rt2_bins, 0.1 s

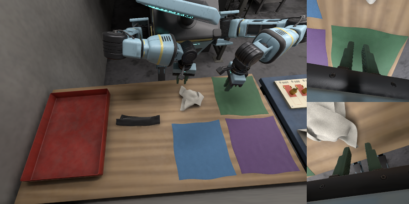R 359 -39 944, 0 0 -100, -16 -99 0, 30. L 453 170 989, 1 -1 -100, -99 17 -1, 18. Base. Camera 863 -209 1597, -51 0 -86, 7 100 -4

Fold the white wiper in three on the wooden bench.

0 125 131 123 128 128 116 186 128 128 128 128 128 128 214 128 128 128
